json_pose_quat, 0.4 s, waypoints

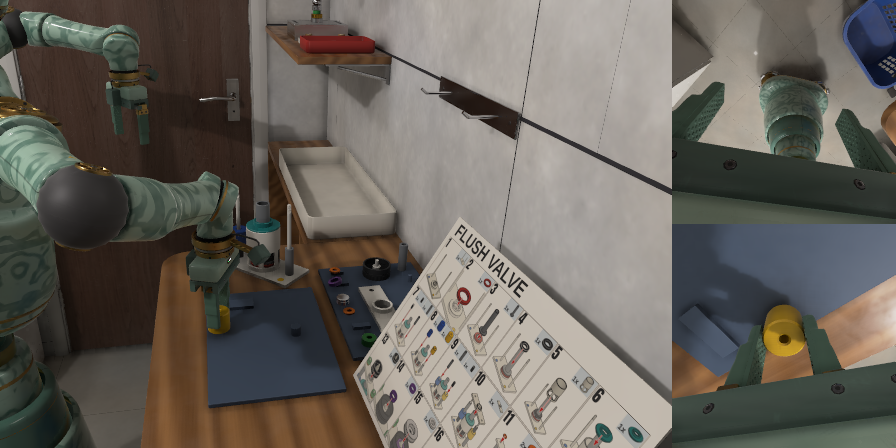R 266 -434 42, 0 0 -100, -83 -56 0, 37. L 456 161 201, 0 0 -100, 0 -100 0, 110. Base. Camera -232 -1150 594, 68 61 -40, 68 -73 3
{"right": {"position": [0.266, -0.434, 0.042], "rotation": [0.000, -0.882, 0.471, -0.001], "gripper": 0.037}, "left": {"position": [0.456, 0.161, 0.201], "rotation": [0.000, -1.000, 0.000, 0.000], "gripper": 0.110}, "base": [0.000, 0.000, 0.000]}

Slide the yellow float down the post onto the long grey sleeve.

{"right": {"position": [0.374, -0.403, 0.149], "rotation": [0.000, -0.882, 0.471, -0.002], "gripper": 0.032}, "left": {"position": [0.456, 0.162, 0.201]}}
